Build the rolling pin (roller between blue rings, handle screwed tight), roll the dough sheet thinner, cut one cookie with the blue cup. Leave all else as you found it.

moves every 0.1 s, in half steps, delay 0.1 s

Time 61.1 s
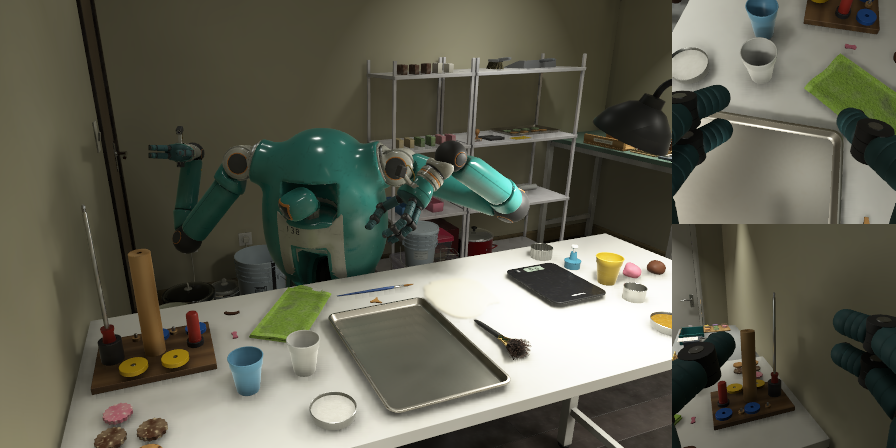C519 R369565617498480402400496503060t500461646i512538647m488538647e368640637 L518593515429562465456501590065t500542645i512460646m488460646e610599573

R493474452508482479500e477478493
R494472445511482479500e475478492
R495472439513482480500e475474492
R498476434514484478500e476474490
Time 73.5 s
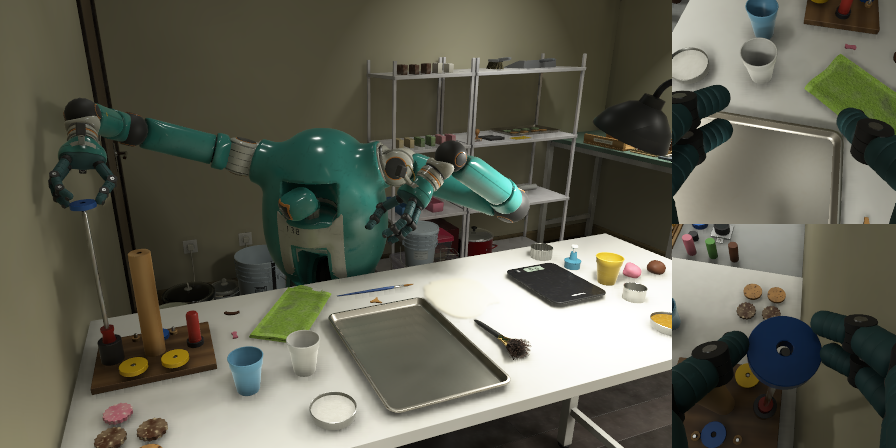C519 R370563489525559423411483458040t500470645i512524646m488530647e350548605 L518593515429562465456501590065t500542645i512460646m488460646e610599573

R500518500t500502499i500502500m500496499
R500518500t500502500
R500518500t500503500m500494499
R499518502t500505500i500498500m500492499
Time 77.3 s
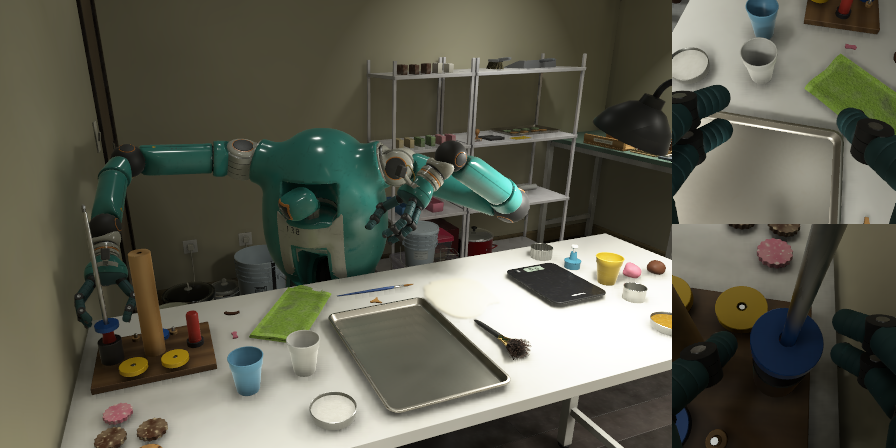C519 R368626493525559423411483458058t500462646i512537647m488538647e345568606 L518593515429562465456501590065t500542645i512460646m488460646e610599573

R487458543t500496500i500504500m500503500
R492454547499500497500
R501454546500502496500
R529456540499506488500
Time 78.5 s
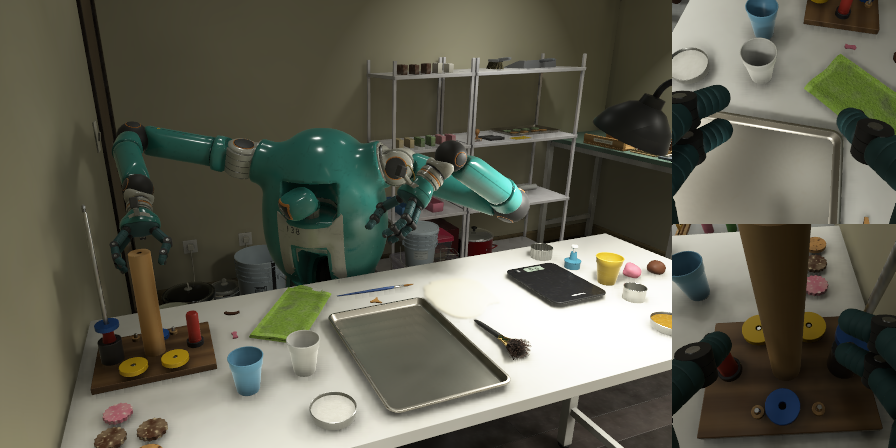C519 R385606511526550418405500469065t500458646i512541647m488540647e343557625 L518593515429562465456501590065t500542645i512460646m488460646e610599573

hold
hold
R507514481
R515526463
R517532453
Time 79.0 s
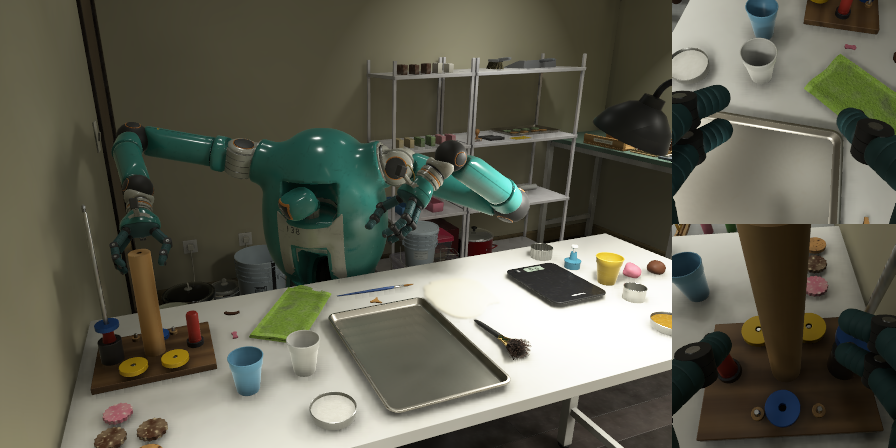C519 R386609507527551418405500469065t500458646i512541647m488540647e343559620 L518593515429562465456501590065t500542645i512460646m488460646e610599573

R516530450498500499500e505524446
R516530456
R512524463
R506512479
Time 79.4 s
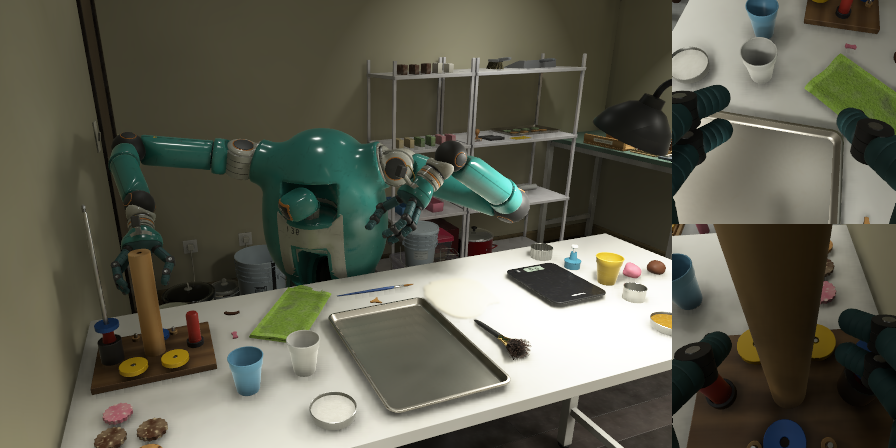C519 R389615497527550418405500469065t500458646i512541647m488540647e345564610 L518593515429562465456501590065t500542645i512460646m488460646e610599573

hold
R500502500
Rt500504500i500496500m500496500
Rt500512500i500488500m500488500
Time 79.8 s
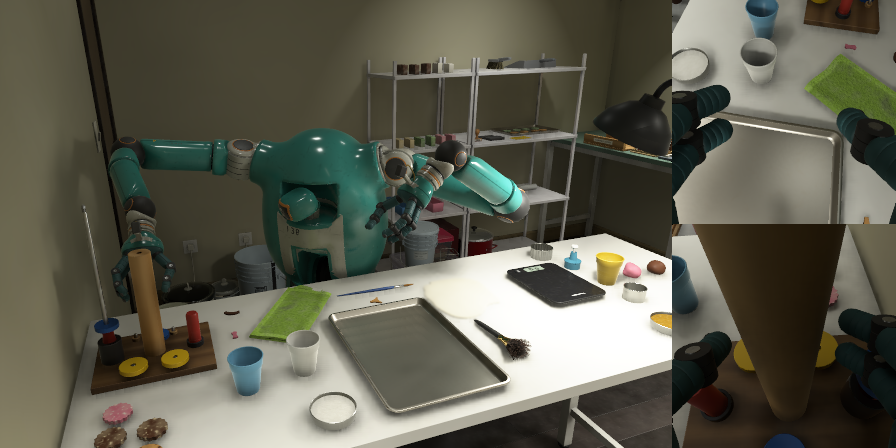C519 R390616496527550418405500469065t500459646i512541647m488540647e345565609 L518593515429562465456501590065t500542645i512460646m488460646e610599573

hold
Rt500512500i500488500m500488500
Rt500503499i500497499m500497499
Rt500509497i500493498m500493498
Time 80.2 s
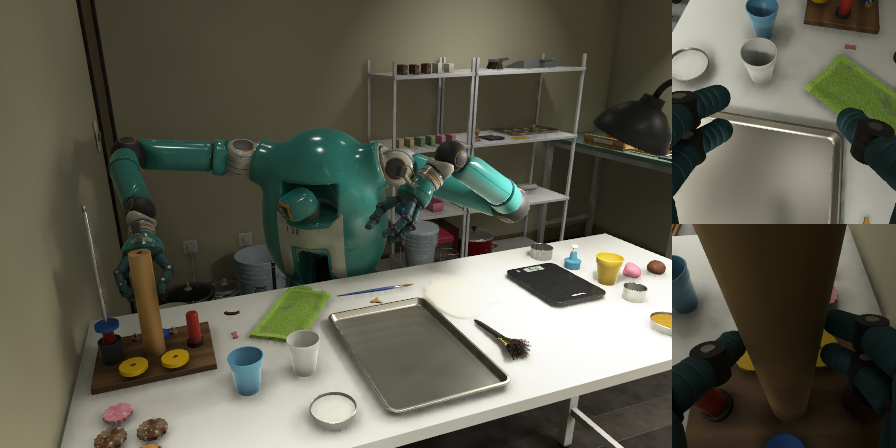C519 R390616496527550418405500469042t500470646i512529647m488529647e345565609 L518593515429562465456501590065t500542645i512460646m488460646e610599573

Rt500517495i500488497m500487497
Rt500522493i500484496m500483496
hold
Rt500521493i500483496m500482495
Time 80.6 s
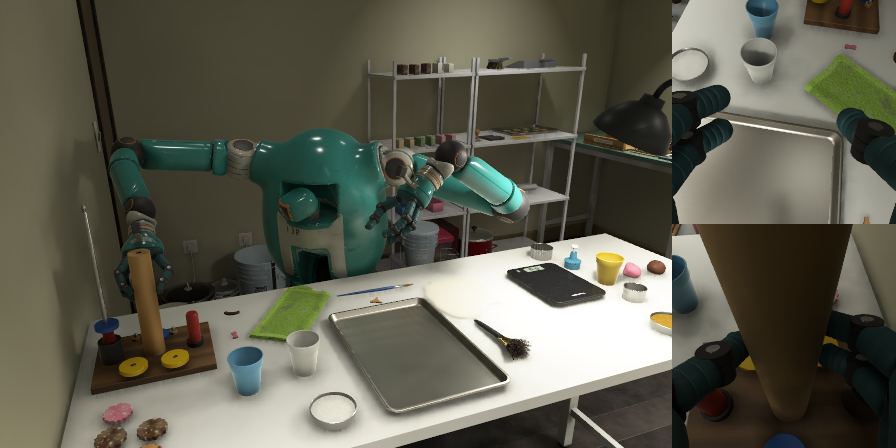C519 R390616496527550418405500469038t500472645i512527646m488528646e345565609 L518593515429562465456501590065t500542645i512460646m488460646e610599573

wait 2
R500482500
R500464500
R500456500
R500456500
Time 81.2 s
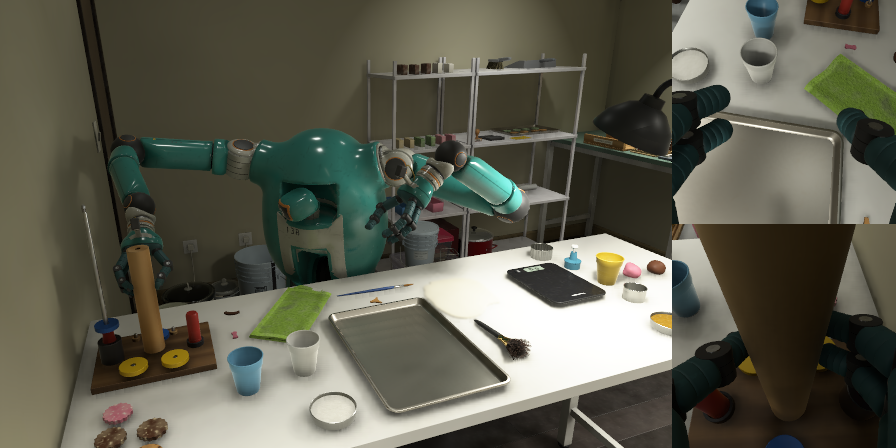C519 R390610496527550418405500469038t500472645i512527647m488528646e345561610 L518593515429562465456501590065t500542645i512460646m488460646e610599573

R500456500
R500454500500498500500
R500444500t500521493i500487496m500481495e506470505
R498432499e507466508
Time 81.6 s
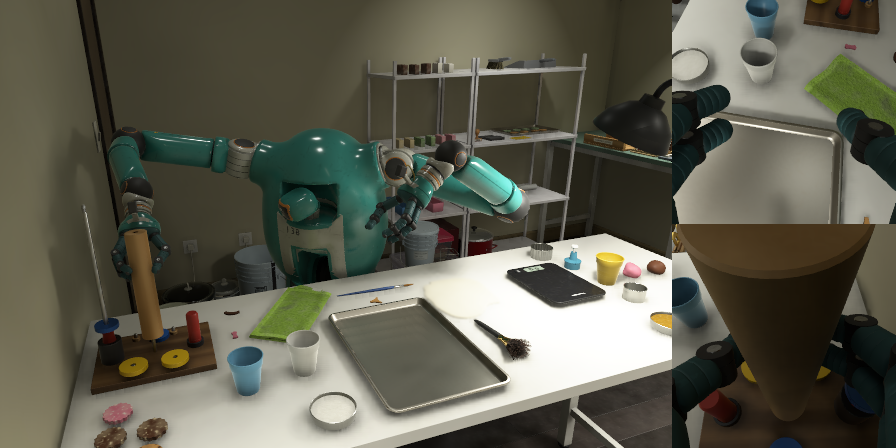C519 R390601496528550418405500468036t500473645i512524646m488528646e346555611 L518593515429562465456501590065t500542645i512460646m488460646e610599573

R499420497
R499412497
R498412499
R498410499
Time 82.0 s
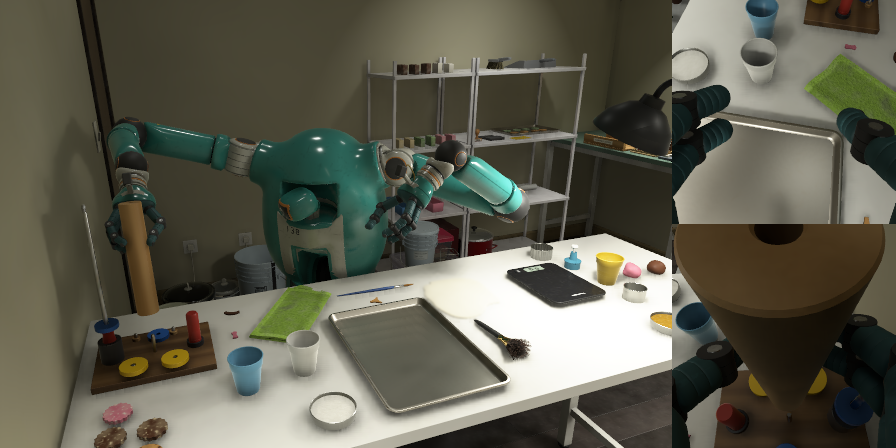C519 R389584496528550418405500468036t500473645i512524646m488528647e347550613 L518593515429562465456501590065t500542645i512460646m488460646e610599573

R498410499
R496410498
R496410498
R495410497e513470491
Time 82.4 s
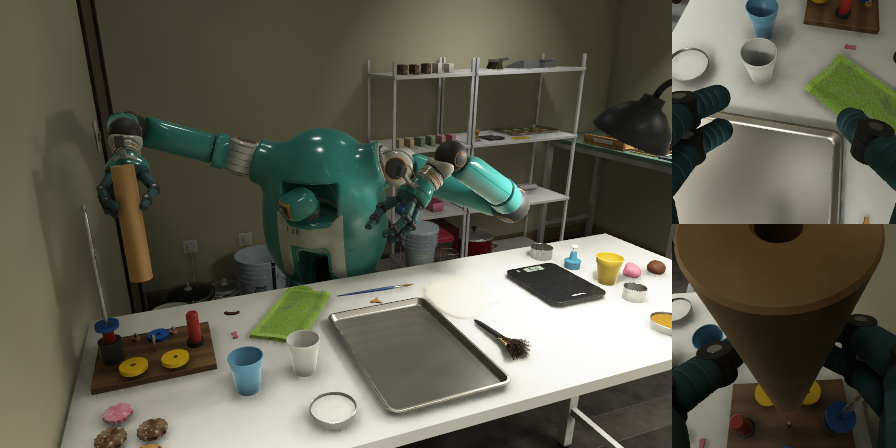C519 R389562496528550418405500468036t500473645i512524646m488528647e349546612 L518593515429562465456501590065t500542645i512460646m488460646e610599573

R495412497e515470488
R493410496
R491414495500502500500
R488412496
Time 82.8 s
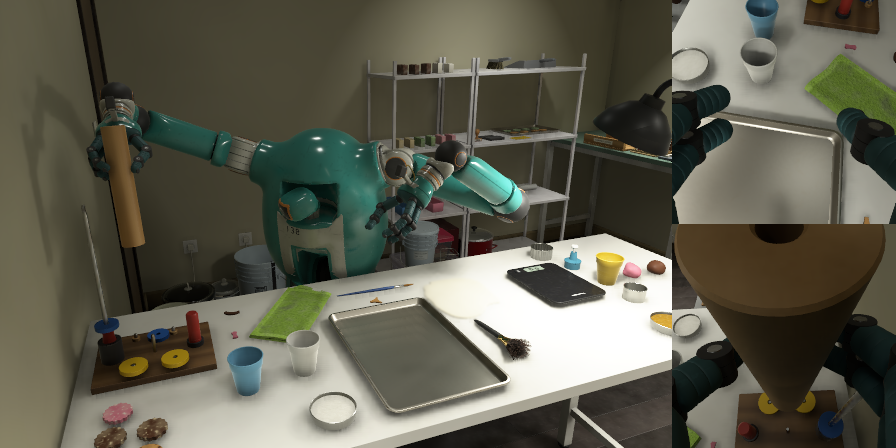C519 R387545495528550418405500468036t500473645i512524646m488528647e352540609 L518593515429562465456501590065t500542645i512460646m488460646e610599573

R482414495
R478420495
R474440494
R471460494
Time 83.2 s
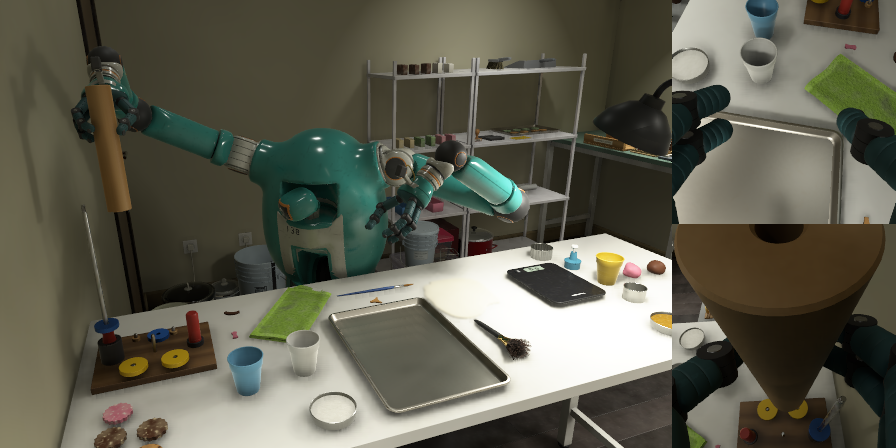C519 R383527494527550418405500469036t500473645i512524646m488528647e356536604 L518593515429562465456501590065t500542645i512460646m488460646e610599573

R481482497
R494492499
hold
R502498501
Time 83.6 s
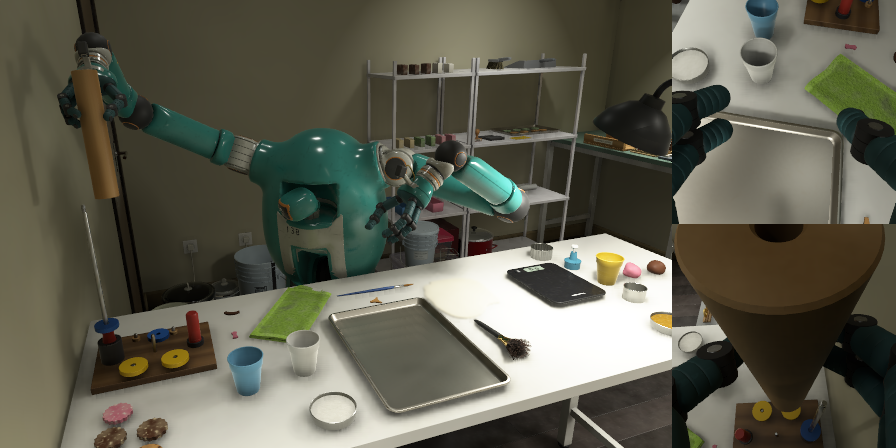C519 R380523493527550418405500469036t500473645i512524646m488528647e357535603 L518593515429562465456501590065t500542645i512460646m488460646e610599573

R500500500502500501500
R488500494505500503500
R476498486509500505500
R470498480512500506500
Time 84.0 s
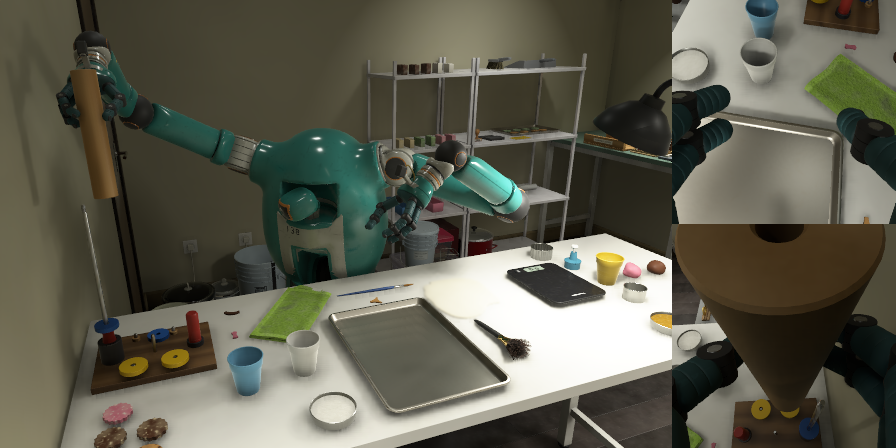C519 R378523492526552419405500469036t500473645i512524646m488528647e359534600 L518593515429562465456501590065t500542645i512460646m488460646e610599573

R469498477512500506500
R472498481512500506500
R476498486511502505500
R486498493
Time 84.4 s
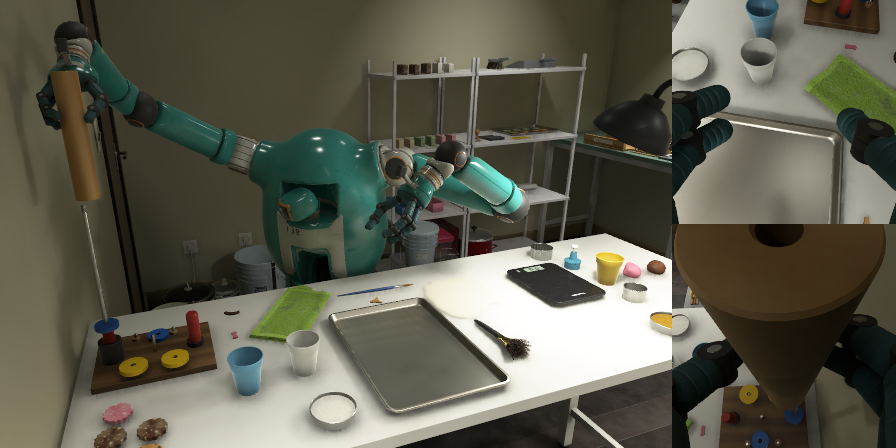C519 R371523488524561425405499469036t500473645i512524646m488528647e367531590 L518593515429562465456501590065t500542645i512460646m488460646e610599573

hold
hold
hold
R500508500
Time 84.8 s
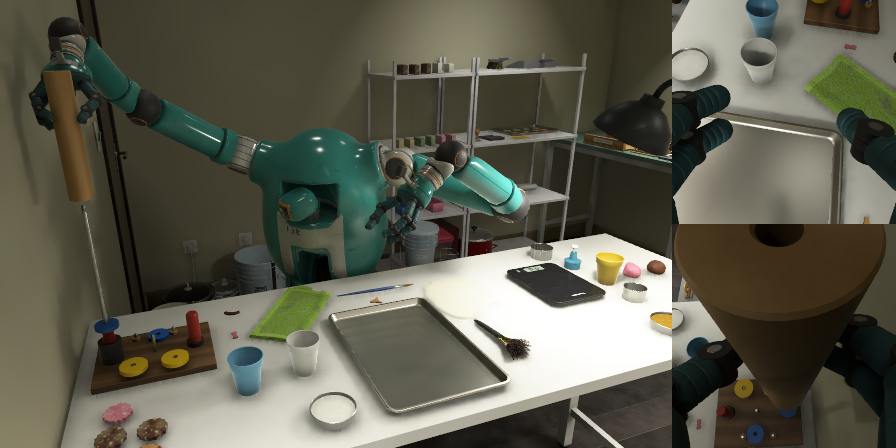C519 R370523487523562425405498469036t500473645i512524646m488528647e368531590 L518593515429562465456501590065t500542645i512460646m488460646e610599573

R500516500
R499518502
R499516502
R502516501
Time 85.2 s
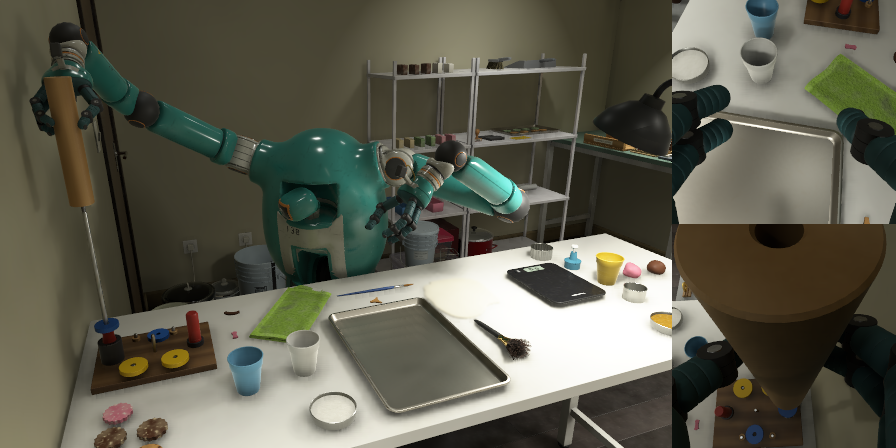C519 R370526487523562425405498470036t500473645i512524646m488528647e365533592 L518593515429562465456501590065t500542645i512460646m488460646e610599573

R502516501
R499516502
R499514502501498498500
R500516500e495502509
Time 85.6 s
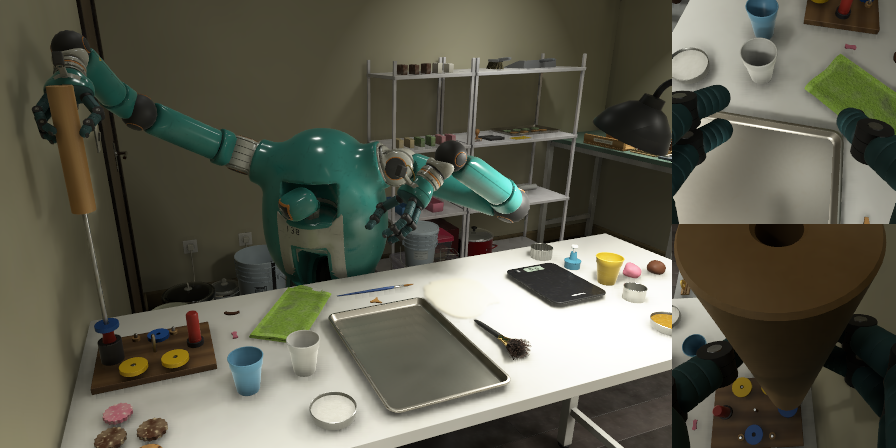C519 R370531487524562425405499469036t500473645i512524646m488528647e363535593 L518593515429562465456501590065t500542645i512460646m488460646e610599573

R500514500500500500500
R501506503
hold
R500500500
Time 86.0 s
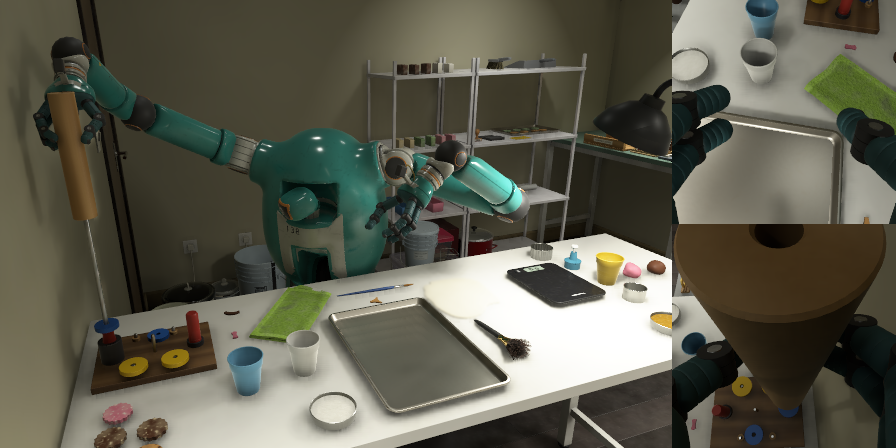C519 R370533487524562425405499469036t500473645i512524646m488528647e362535594 L518593515429562465456501590065t500542645i512460646m488460646e610599573

hold
R502502501
R502522501
R499544502
